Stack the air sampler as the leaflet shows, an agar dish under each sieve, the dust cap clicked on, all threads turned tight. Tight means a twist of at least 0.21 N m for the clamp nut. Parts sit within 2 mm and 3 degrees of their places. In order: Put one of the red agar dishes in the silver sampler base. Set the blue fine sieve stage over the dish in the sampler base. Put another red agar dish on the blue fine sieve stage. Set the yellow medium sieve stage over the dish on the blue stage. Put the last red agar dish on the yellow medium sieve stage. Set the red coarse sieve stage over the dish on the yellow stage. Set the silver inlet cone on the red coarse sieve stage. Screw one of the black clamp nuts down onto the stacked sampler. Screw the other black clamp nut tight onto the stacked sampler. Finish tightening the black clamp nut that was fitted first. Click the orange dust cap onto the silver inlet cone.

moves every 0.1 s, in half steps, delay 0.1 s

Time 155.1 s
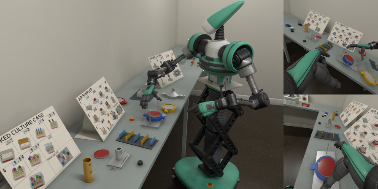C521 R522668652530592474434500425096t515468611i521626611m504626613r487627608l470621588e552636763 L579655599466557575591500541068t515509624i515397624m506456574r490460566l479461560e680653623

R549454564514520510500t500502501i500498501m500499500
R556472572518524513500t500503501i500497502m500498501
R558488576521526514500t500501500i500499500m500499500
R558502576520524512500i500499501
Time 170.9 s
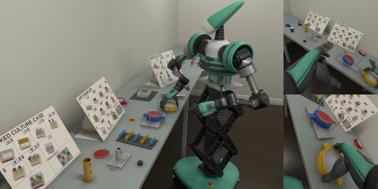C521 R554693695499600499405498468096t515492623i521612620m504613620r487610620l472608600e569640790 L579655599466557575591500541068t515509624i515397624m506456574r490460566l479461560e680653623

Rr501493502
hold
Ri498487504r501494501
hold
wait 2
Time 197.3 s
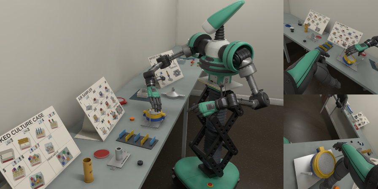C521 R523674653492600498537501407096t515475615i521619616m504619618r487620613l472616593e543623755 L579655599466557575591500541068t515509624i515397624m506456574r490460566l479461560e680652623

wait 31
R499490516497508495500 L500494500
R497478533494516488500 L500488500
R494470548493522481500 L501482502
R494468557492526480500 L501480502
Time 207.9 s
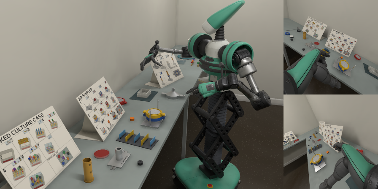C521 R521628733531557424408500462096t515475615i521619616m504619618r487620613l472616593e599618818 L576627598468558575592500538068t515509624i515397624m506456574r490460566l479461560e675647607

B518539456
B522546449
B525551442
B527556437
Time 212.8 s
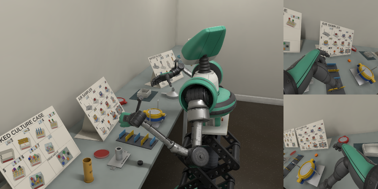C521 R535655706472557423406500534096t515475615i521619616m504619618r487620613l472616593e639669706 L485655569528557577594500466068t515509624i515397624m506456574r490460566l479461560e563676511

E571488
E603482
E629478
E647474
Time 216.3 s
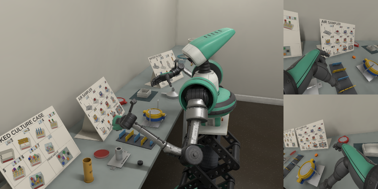C521 R535655706472557423406500534096t515475615i521619616m504619618r487620613l472616593e639669706 L475662565531567568590502456072t515512623i515395624m506456574r490460566l479461560e555673508

L427546472476522515500
L427550472476522515500
L425552471476522515500
L425556471476522515500
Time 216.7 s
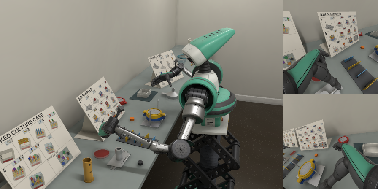C521 R535655706472557423406500534096t515475615i521619616m504619618r487620613l472616593e639669706 L459673558534580549581502441072t515512623i515394624m506456574r490460566l479461560e541664507

L428558474476520515500
L444552480480516514500
L461542486487512511500
L479530494493508505500
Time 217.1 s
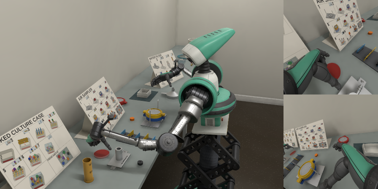C521 R535655706472557423406500534096t515475615i521619616m504619618r487620613l472616593e639669706 L445685552531589532572500430072t515512623i515394624m506456574r490460566l479461560e528659511

L490518499
L496508500498500502500
hold
hold
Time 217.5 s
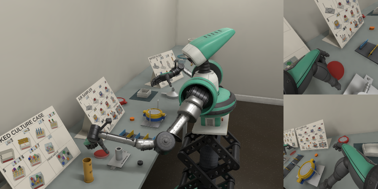C521 R535655706472557423406500534096t515475615i521619616m504619618r487620613l472616593e639669706 L443688551531591529570499429072t515512623i515394624m506456574r490460566l479461560e525658514

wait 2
L501508506
L501518510
L501528510
L499532506
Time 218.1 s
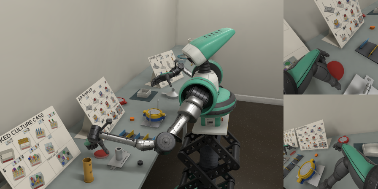C521 R535655706472557423406500534096t515475615i521619616m504619618r487620613l472616593e639669706 L443690552531591529570499429072t515512623i515394624m506456574r490460566l479461560e525659514

L500528502
L502520500
hold
L500502500
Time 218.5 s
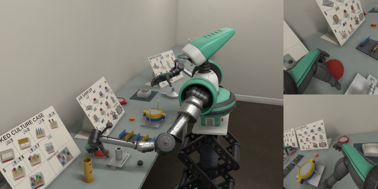C521 R535655706472557423406500534096t515475615i521619616m504619618r487620613l472616593e639669706 L443696553531591529570499429072t515512623i515394624m506456574r490460566l479461560e526661515

hold
Lt500492502i500505502
hold
Lt500493501i500504501
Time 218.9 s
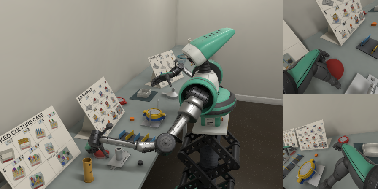C521 R535655706472557423406500534096t515475615i521619616m504619618r487620613l472616593e639669706 L443696553530591529570499429065t515507624i515398625m506456574r490460566l479461560e526661515

Li500505500
Li500505500
Lt500500501i500502500
Lt500499500i500504501l500500499
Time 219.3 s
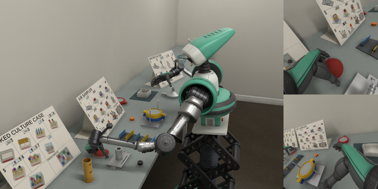C521 R535655706472557423406500534096t515475615i521619616m504619618r487620613l472616593e639669706 L443696553530591529570499429060t515504625i515402625m506456574r490460566l479461560e526661515

Lt500494501i500508502m500500497r500500497l501499498
Lt500492502i500509502l501500497
Lt500491501i500509501m500500497r500500497l501499497
Lt500490501m500500497r500500497
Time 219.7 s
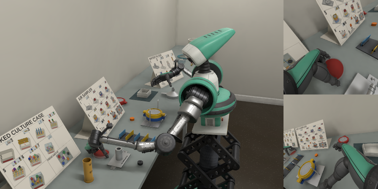C521 R535655706472557423406500534096t515475615i521619616m504619618r487620613l472616593e639669706 L443696553530591529570499429059t515505625i515405626m506456571r490460563l479461557e526661515

Lm500500497r500500497l501500498
Lm500500497r500500497l500500498
Li500509501m500500497r500500497l500500498
hold
L502482502m500500497r500499498l500499498
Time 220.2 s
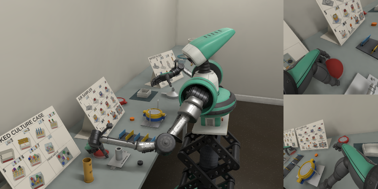C521 R535655706472557423406500534096t515475615i521619616m504619618r487620613l472616593e639669706 L443696553530591529570499429058t515503625i515405626m506456567r490460559l479460554e526661515

L504452504
L507422509
L514406518m500499498r500499499l500499499
L523400529
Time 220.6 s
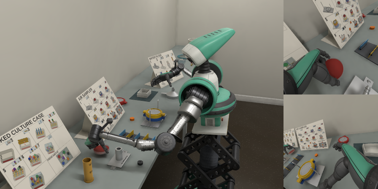C521 R535655706472557423406500534096t515475615i521619616m504619618r487620613l472616593e639669706 L444687554530591529570500429058t515503625i515405626m506456564r490459557l479459552e526659514

L530402540
L537410550r499499499
L544418559
L547426564
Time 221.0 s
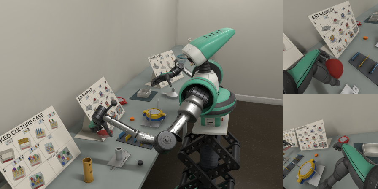C521 R535655706472557423406500534096t515475615i521619616m504619618r487620613l472616593e639669706 L450667562530591529570500429059t515503625i515405626m506455562r490458557l478458551e525656511

L551434568
L554442574
L556448577
L558452579
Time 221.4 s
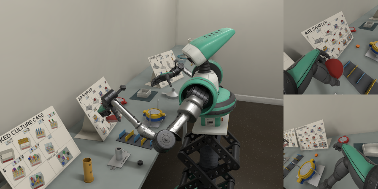C521 R535655706472557423406500534096t515475615i521619616m504619618r487620613l472616593e639669706 L461652577530591529570500429059t515503625i515405626m506455562r490458556l478458551e524655512

L559458581
L559464585
L561468585
L561474585
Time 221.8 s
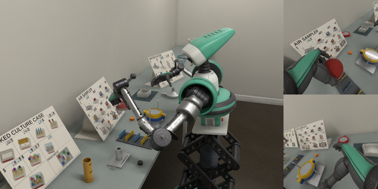C521 R535655706472557423406500534096t515475615i521619616m504619618r487620613l472616593e639669706 L474643594530591529570499429059t515503625i515405626m506455562r490458556l478458551e520654516

L563478587
L563484587
L565488588500500502500
L565494588
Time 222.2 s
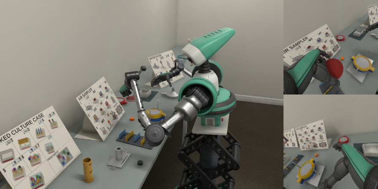C521 R535655706472557423406500534096t515475615i521619616m504619618r487620613l472616593e639669706 L487639613531591529570499429059t515503625i515405626m506455562r490458556l478458551e513654525

L565498588
L563506587
L563512587t499492501i501509501
L561522585
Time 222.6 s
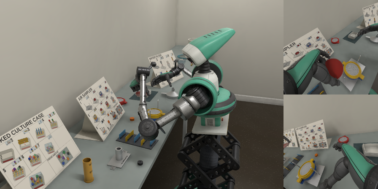C521 R535655706472557423406500534096t515475615i521619616m504619618r487620613l472616593e639669706 L501639631530591529570499429059t515503625i515405626m506455562r490458556l478458551e507653538

L559532583
L554550574
L544568559
L528588537
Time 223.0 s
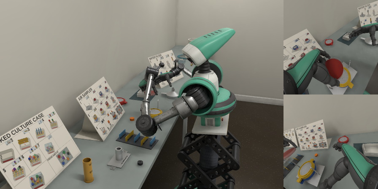C521 R535655706472557423406500534096t515475615i521619616m504619618r487620613l472616593e639669706 L514646649530591529570499429059t514504625i516405626m506455562r490458556l478458551e506656552

L512600515t501491502
L502596502
L498578498
L498554498
